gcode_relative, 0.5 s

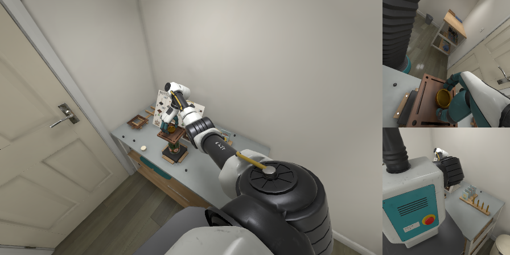R 550 -332 972, 1 0 -100, -1 100 0, 52, tips 15 13 124, 23 80 125, 6 81 125, -10 40 66, -22 39 60. Base. Head -41 46. Camera 54 -57 1559, 52 -46 -72, -66 -75 0

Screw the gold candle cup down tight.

G91 G1 X-0.4 Y-0.3 Z0.1 A0.0 B0.0 C0.0 S37.9
M100 (thumb) -0.2 7.9 0.0
M100 (index) 0.0 -8.6 0.0
M100 (middle) 0.0 -8.8 0.0
